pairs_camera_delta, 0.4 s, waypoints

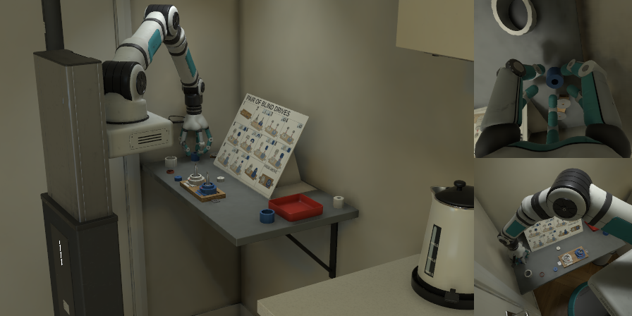R -163 -31 2519, 1 95 31, 70 -23 67, 54, tips 0 -35 147, 33 -11 147, 21 28 147, -20 28 147, -35 -11 147. Base. Camera 792, -1 -95 -31

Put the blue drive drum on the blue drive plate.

position x=+0 y=+18 z=+5 grip=-7 thumb thumb_x=+0 thumb_y=+2 thumb_z=+0 index index_x=-4 index_y=+1 index_z=-1 middle middle_x=-2 middle_y=-4 middle_z=-1 ring ring_x=+2 ring_y=-4 ring_z=-1 little little_x=+2 little_y=+1 little_z=+0 | base forward=+0 left=+0 turn_left=+0.0
